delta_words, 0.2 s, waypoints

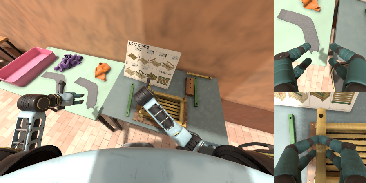R 61 536 324, 16 82 55, 96 0 -27, 0, tips 19 -6 128, 19 4 127, -19 17 131, -19 -15 131. L -358 503 279, 9 82 57, 99 0 -15, 38, tips 19 27 131, 19 -27 131, -19 -27 131, -19 27 131. Base. Head 0 57. Camera 1488, 0 84 54, 100 0 0

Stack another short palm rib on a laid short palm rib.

R right 1 down 27 tipaway 0t500510496i500484491m500471485r500528485 L right 0 open 1t500499500i500500500m500500500r500500500 B500500500
